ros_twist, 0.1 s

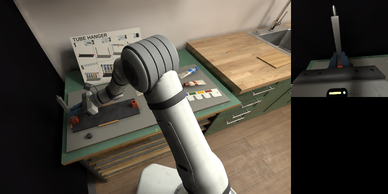R 260 589 107, -52 80 -30, 83 55 1, 13. Base. Head 14 49. Camera 0 170 623, 64 16 -75, 24 -97 0

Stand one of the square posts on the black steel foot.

twist: {linear: {x: 0.001, y: 0.002, z: -0.006}, angular: {x: 0.00, y: 0.00, z: 0.00}}
gripper: {position: 0.000}
cmd_vel: {linear: {x: 0.000, y: 0.000}, angular: {z: 0.00}}
head: {pan: 0.00, tilt: 0.00}
